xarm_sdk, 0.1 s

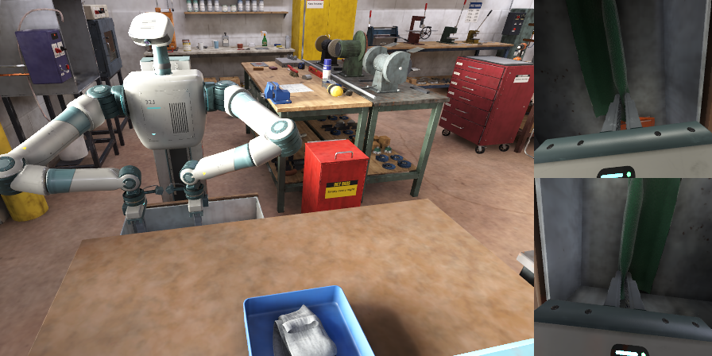R 419 -118 730, 0 1 -100, 100 0 0, 10. L 419 83 730, 1 0 -100, -100 0 -1, 10. Base. Camera 1407 146 1499, -86 17 -49, 20 98 0
right.set_servo_cartesian([418.7, -118.3, 729.6, 179.9, -0.4, 89.8])
right.set_gripper_position(64)
left.set_servo_cartesian([418.6, 82.8, 729.7, -179.6, 0.0, -89.9])
left.set_gripper_position(64)
base.move(0.0, 0.0, 0.0)

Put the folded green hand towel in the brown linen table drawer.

right.set_servo_cartesian([393.3, -117.8, 705.6, 180.0, -0.4, 89.8])
right.set_gripper_position(40)
left.set_servo_cartesian([393.7, 83.2, 705.9, -179.9, -0.1, -89.9])
left.set_gripper_position(42)
